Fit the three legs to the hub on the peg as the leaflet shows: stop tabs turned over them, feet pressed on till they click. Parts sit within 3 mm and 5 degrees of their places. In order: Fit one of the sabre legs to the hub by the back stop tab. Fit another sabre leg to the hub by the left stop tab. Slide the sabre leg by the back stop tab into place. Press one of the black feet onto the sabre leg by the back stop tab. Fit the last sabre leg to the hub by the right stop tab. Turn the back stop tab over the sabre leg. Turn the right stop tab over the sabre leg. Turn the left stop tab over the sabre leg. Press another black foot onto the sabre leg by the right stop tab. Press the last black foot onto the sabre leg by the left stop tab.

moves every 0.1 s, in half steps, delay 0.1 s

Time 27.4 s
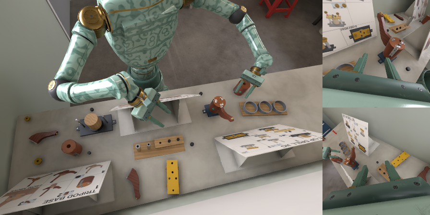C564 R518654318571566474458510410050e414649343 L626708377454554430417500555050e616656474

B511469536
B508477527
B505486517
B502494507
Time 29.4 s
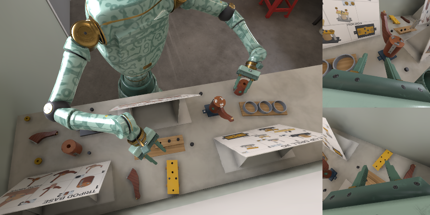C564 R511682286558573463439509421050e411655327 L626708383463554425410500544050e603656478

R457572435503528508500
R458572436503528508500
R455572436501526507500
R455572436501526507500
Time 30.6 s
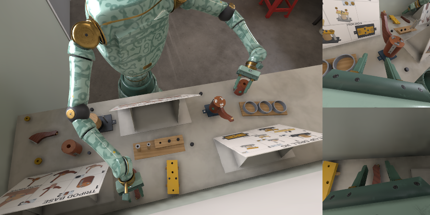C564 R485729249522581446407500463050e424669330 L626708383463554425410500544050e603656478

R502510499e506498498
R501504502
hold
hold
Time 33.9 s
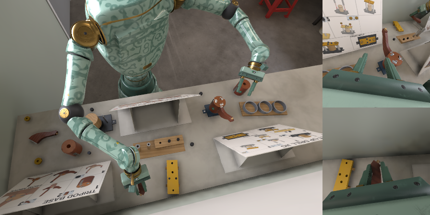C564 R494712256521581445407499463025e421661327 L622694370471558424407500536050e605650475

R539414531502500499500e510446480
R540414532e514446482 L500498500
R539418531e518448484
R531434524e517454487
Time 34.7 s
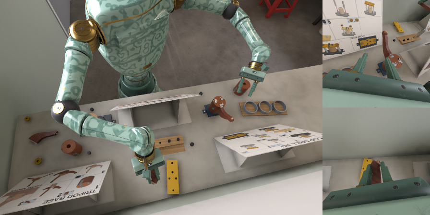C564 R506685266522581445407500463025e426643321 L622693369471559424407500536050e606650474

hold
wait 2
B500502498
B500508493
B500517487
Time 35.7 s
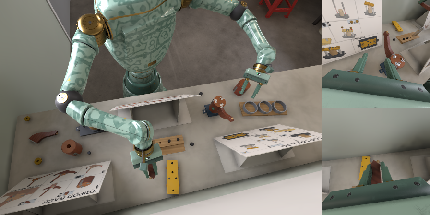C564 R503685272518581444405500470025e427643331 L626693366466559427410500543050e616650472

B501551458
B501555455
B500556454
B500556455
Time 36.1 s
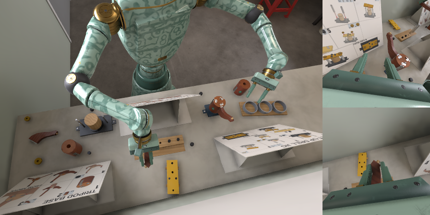C564 R499685283510581442401500483025e430643351 L633693359456559432416500554050e636650467

B500556456
B500553457
B500548461
B500543465
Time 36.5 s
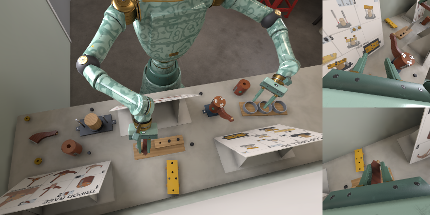C564 R496685295502581441400500496025e437643371 L639693353447559439424500565050e657650458

L498498501 B500535472
B500528478
B500520484
B500510492
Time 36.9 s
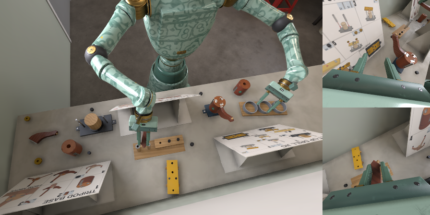C564 R495685302497581441400500505025e443643384 L642693348442559443430500571050e670650451

hold
hold
hold
hold
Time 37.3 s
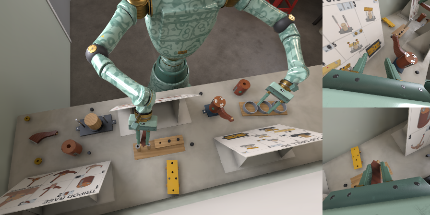C564 R494685302497581441400500505025e444643386 L642693347442559444430500572050e672650450

R512488503497494500500 L499498496
R527476502493484501500 L494498489
R551458504486472501500 L495498486500502500500
R573442507479460499500 L497500490
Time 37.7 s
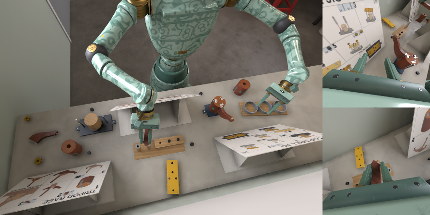C564 R499682303502578438400500497025e444643386 L642693346442559444431500572050e671650448

R584436511477454500500 L498500494
R588434516477450500500
R591440523474450500500
R594446531473450501500
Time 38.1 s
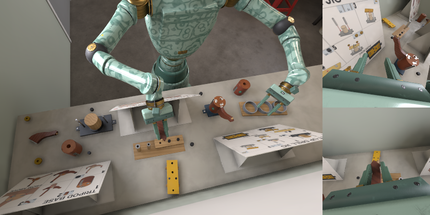C564 R518668305525567430407496462025e445641386 L641693344441559444431500572050e670650446

R594450536473452501500
R593452542473452501500
R594454546470452500500
R590456552469454499500
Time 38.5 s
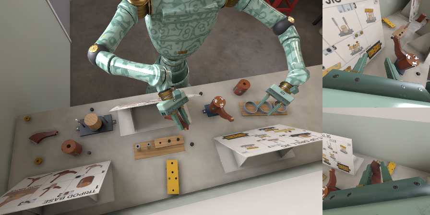C564 R538657313551552431427483434025e447642384 L641693344441559444431500572050e670650446

R590458557469456499500e515502493
R588460561469458496500e517502492
R584464566468458494500
R582468570468460494500
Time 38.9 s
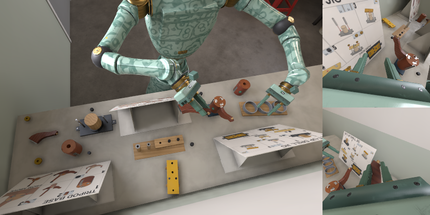C564 R558648326573535441451466420025e450643383 L641693344441559444431500572050e670650446

R579468576467462490500
R577472580467462487500
R574476582467464487500
R570480585469468486500
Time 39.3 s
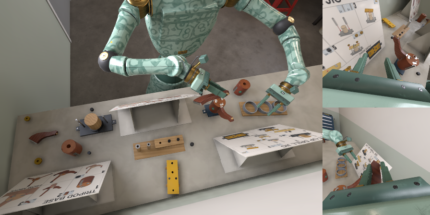C564 R576641343589516458472448419025e456647381 L641693344442559444431500572050e670650446

R567484587471470482500
R565488591470472478500e553578512
R561494592469476473500e565602528
R560500590472480471500e571608543
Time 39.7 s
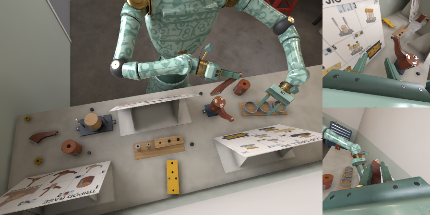C564 R591638362597495478480433428025e466658382 L641693344442559444431500572050e670650446

R558512584476486468500e579614563
R557526577479494466500e580612580
R553544565484504469500e576604595
R549562551489512476500
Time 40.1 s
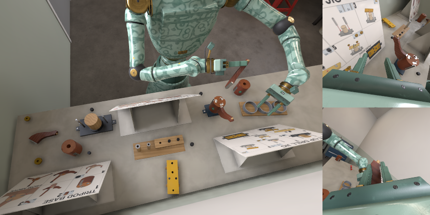C564 R604641380594468488468427440025e483683394 L641693344442559444431500572050e670650446

R545578536492516483500
R540586525495518494500e540542578
R535594516498518501500e530528558
R532598508499518506500e524518544
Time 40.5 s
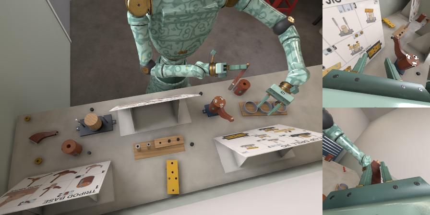C564 R613659387588458479453428449025e495698414 L641693344442559444431500572050e670650446

R526588505498514507500e520512533
R519574505498510507500e517506525
R511554504e509504515
R504528502e504502505
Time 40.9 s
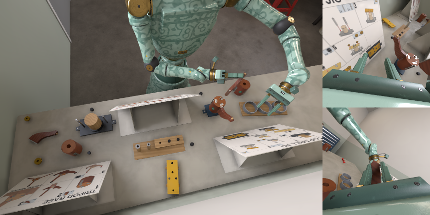C564 R619677388587461471451426454025e500700422 L642693344442559444431500572050e670650446

R500514500
hold
hold
R500498500500502500500
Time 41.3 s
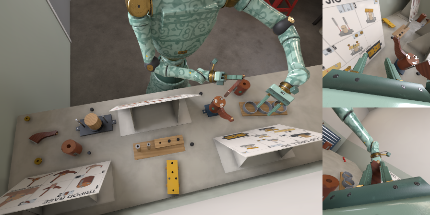C564 R619680388587462471452425454025e501701423 L641693344441559444431500572050e670650446

hold
hold
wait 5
R498502501
R498506501499502498500
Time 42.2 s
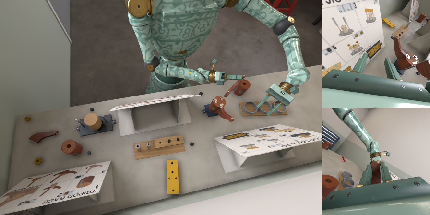C564 R619680388587462470451425454025e501701423 L641693344441559444431500572050e670650446

R497508500
R498508501
R498504501
hold
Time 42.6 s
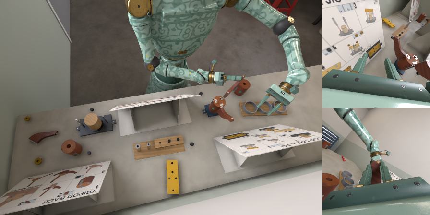C564 R619682388587461469450426455025e501701424 L641693344441559444431500572050e670650446

R500500500
hold
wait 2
R500502500500502500500
R499506498
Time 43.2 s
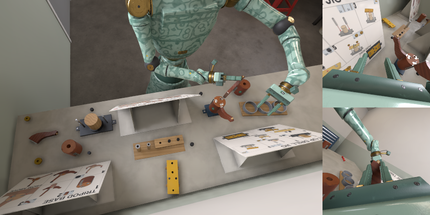C564 R619682387587461469450426455025e501701423 L641693344441559444431500572050e670650446

R499506498499502498500
R500504500
R498502501
R497502500
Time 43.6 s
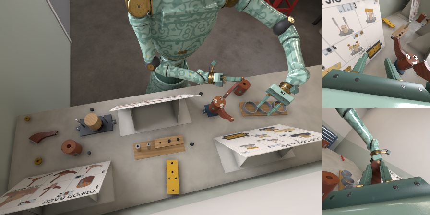C564 R619684387586460468449426456025e502701424 L641693344441559444431500572050e670650446

R497504500
R499506498
R500508500
R500508503
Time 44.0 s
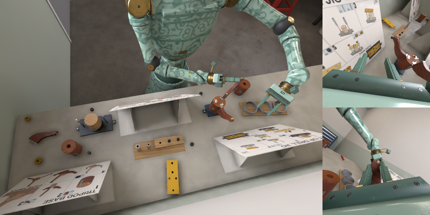C564 R619685387586460468449426456025e501701424 L641693344441559444431500572050e670650446

hold
R500502500
R500500500
hold
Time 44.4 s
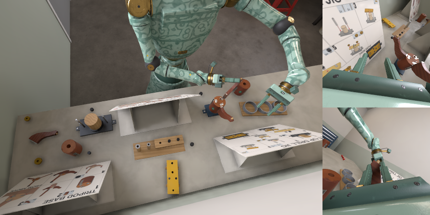C564 R619686387586460468449426456025e502701424 L641693344441559444431500572050e670650446

R498498501500500500500
R498504501
R500510500
R500520500
R498528501
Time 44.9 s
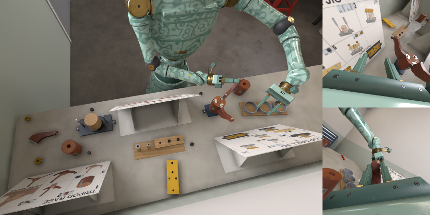C564 R619688387586460468449426456025e502701424 L641693344441559444431500572050e670650446

R498532501
R500532500
R500526500
R500518500
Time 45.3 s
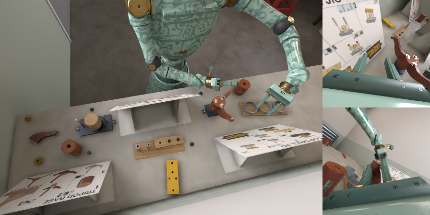C564 R619695387586460468449426456025e503700423 L641693344442559444431500572050e670650446

R498512501
R498506501
R500502500
hold
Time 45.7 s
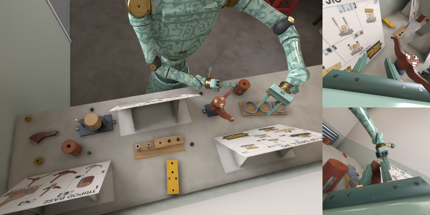C564 R619697387586460468449426456025e504700423 L641693344442559444431500572050e670650446

hold
R498500501
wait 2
R500502500
R500504500
hold
L499500498
hold
